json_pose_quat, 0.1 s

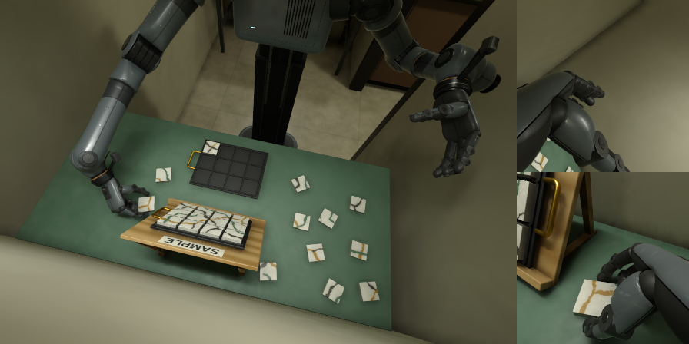R 633 -327 13, -20 54 -81, 96 27 -6, 36, tips 17 10 124, 27 81 125, 6 44 74, -13 40 66. L 478 361 448, 73 -68 -2, -66 -71 24, 96, tips 17 13 122, 29 -106 123, 6 -107 125, -18 -107 121. Base. Camera 797 70 825, -42 -5 -91, -23 97 5
{"right": {"position": [0.633, -0.327, 0.013], "rotation": [0.259, -0.585, -0.752, -0.159], "gripper": 0.036, "thumb": [0.017, 0.010, 0.124], "index": [0.027, 0.081, 0.125], "middle": [0.006, 0.044, 0.074], "ring": [-0.013, 0.040, 0.066]}, "left": {"position": [0.478, 0.361, 0.448], "rotation": [0.334, 0.692, -0.177, 0.615], "gripper": 0.096, "thumb": [0.017, 0.013, 0.122], "index": [0.029, -0.106, 0.123], "middle": [0.006, -0.107, 0.125], "ring": [-0.018, -0.107, 0.121]}, "base": [0.000, 0.000, 0.000]}

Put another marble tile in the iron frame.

{"right": {"position": [0.632, -0.328, 0.010], "rotation": [0.259, -0.585, -0.752, -0.158], "gripper": 0.031, "thumb": [0.017, 0.013, 0.124], "index": [0.027, 0.076, 0.125], "middle": [0.006, 0.044, 0.075], "ring": [-0.013, 0.040, 0.067]}}
